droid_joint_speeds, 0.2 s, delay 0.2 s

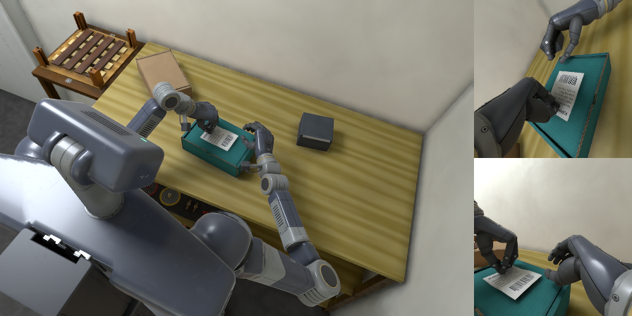R joints 67 55 -104 99 78 2 10, 549 -84 116, 39 73 -56, 79 4 61, 17, tips 15 31 124, 21 63 125, 4 63 125, -13 63 122, -28 65 109. L joints 13 37 -31 96 34 -88 -15, 520 44 88, 4 -4 -100, -70 71 -6, 0, tips 13 -45 123, 21 -49 125, 4 -49 125, -12 -51 122, -28 -53 110. Torso joints 545. Base. Camera -114 -290 1053, 50 17 -85, 42 -91 7

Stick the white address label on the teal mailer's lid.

[0.44, 0.69, -0.14, 0.47, 0.12, -0.03, 0.19, 0.82, 0.000, 0.000, 0.000, 0.000, 0.000, 0.000, 0.000, 0.000, 0.000, 0.000, 0.000, 0.000, 0.000, 0.000, 0.000, 0.00, 0.00, 0.00, 0.00, 0.00, 0.00, 0.00, 1.00, 0.000, 0.000, 0.000, 0.000, 0.000, 0.000, 0.000, 0.000, 0.000, 0.000, 0.000, 0.000, 0.000, 0.000, 0.000, 0.000, 0.000, 0.000, 0.00]
